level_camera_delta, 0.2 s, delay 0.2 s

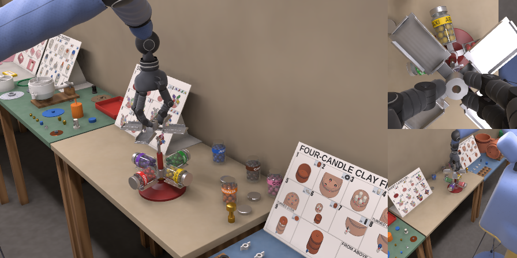R -162 635 1502, 0 100 1, -89 1 -46, 21, tips 0 -19 176, 15 24 178, -15 24 177. Base. Camera 899, -2 41 91, 100 5 0

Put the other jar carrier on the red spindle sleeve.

R503498497499500500485t500519492i500485495m500485495 B500500500
